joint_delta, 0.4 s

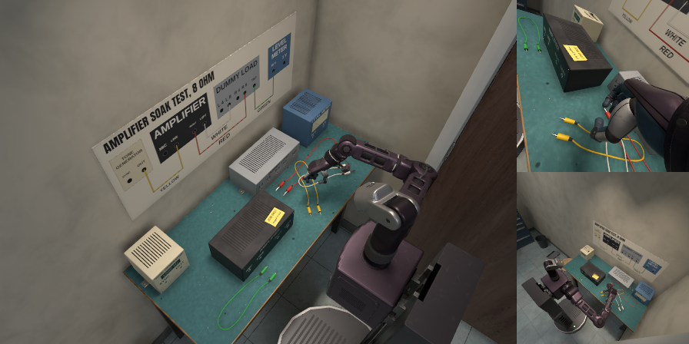R joints -12 70 14 113 94 -67 -18, 383 -310 137, -11 16 -98, 81 59 0, 12, tips 14 21 90, 15 55 91, 5 37 62, -8 34 55, -18 33 50. Torso joints 690. Base. Camera 21 452 1234, 40 -48 -78, -78 -63 -2

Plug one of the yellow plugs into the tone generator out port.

R515460379384561500260499t500502500i500501500m500500501r499500500l500499500 T501 B500500500
